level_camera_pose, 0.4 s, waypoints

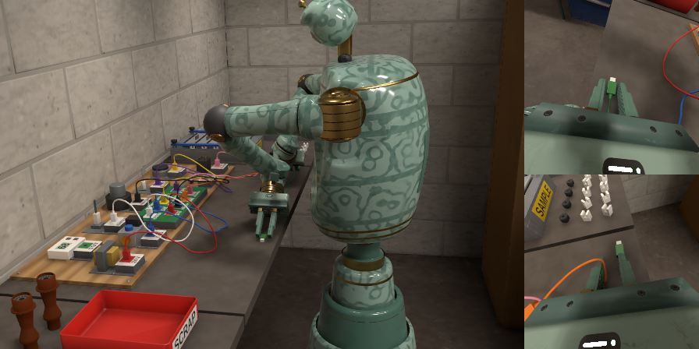R 88 617 2001, 14 59 80, 98 2 -18, 24. L -18 623 1412, -18 58 -80, -98 -1 21, 23. Base. Camera 641, -1 31 95, 100 4 0
R522654750514559580598502482024 L496656603482558420402499521023 B500500500

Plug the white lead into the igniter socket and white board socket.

R519654747515558580598501482023 B500500499
